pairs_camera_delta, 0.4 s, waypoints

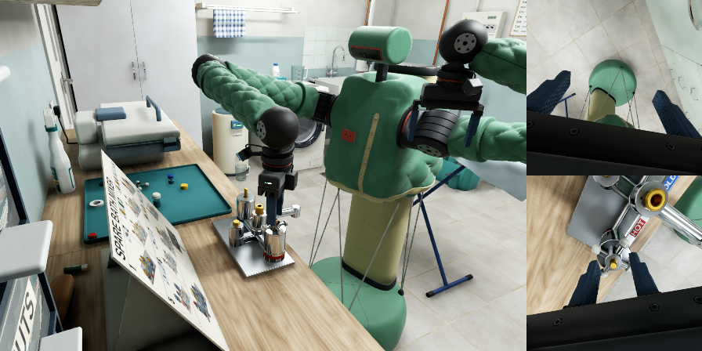R 27 91 770, -2 91 41, 34 -38 86, 39. L 410 -87 775, -2 91 41, -96 -14 26, 110. Base. Camera 1384, 2 -91 -41

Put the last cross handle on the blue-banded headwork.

R: position x=-48 y=-71 z=+11 rotation rx=-0.1 ry=-0.5 rz=-0.1 grip=+1 | L: position x=+0 y=+0 z=+0 rotation rx=-0.2 ry=+0.6 rz=+0.3 | base forward=+0 left=+1 turn_left=+0.0
